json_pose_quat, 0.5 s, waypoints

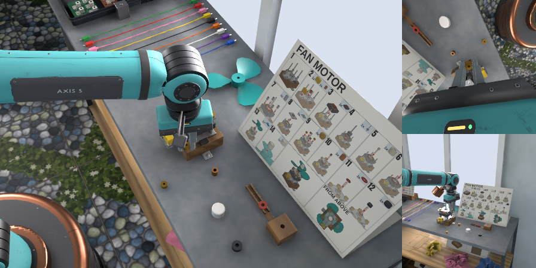R 629 0 159, 0 0 -100, -100 7 0, 16. Camera 542 -517 926, 13 57 -81, 97 -23 0
{"arm": {"position": [0.629, 0.000, 0.159], "rotation": [0.001, -0.680, 0.733, -0.002], "gripper": 0.016}}

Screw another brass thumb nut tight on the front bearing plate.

{"arm": {"position": [0.644, 0.048, 0.156], "rotation": [0.000, -0.934, 0.357, -0.002], "gripper": 0.000}}
